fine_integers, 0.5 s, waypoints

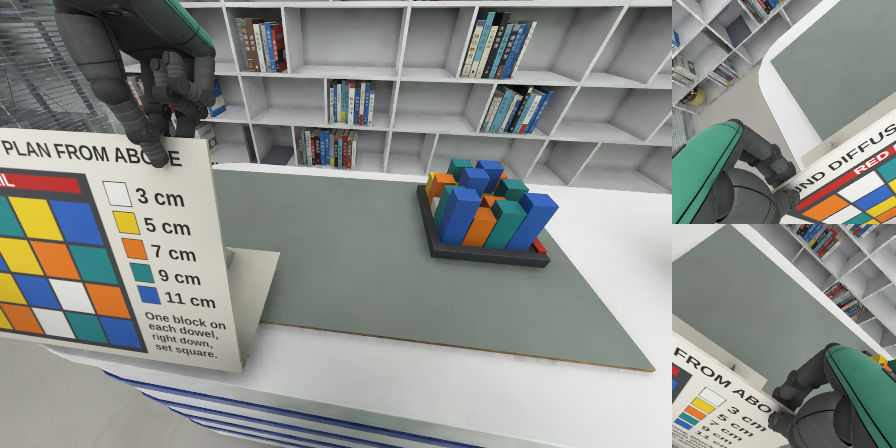R 453 160 299, -26 2 -97, 96 -13 -26, 0, tips 15 41 124, 23 52 126, 7 53 125, -10 42 56, -22 41 51. L 497 485 299, -25 3 -97, -96 13 25, 0, tips 15 -40 124, 23 -51 125, 7 -51 125, -10 -43 56, -22 -41 51. Base. Head 0 22. Camera 241 0 394, 75 0 -66, 0 -100 0
45325,16004,29913,-22113,-19435,2671,0,1538,4098,12422,2345,5215,12601,674,5270,12465,-1005,4189,5634,-2166,4142,5117,49660,48510,29915,19537,-22265,-2839,0,1548,-3976,12363,2337,-5117,12478,669,-5116,12528,-996,-4338,5576,-2173,-4126,5071,0,0,0,-1,3760

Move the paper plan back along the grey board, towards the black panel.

45869,12568,30729,-22086,-19416,2739,0,2129,8113,9974,1760,2865,11403,453,3557,11302,-1017,4211,5607,-2100,4058,5181,50543,44957,30699,19434,-22281,-2883,0,2076,-7721,10156,1849,-3186,11437,406,-3162,11174,-1009,-4364,5555,-2173,-4226,5071,-17,-16,-4,-6,3761
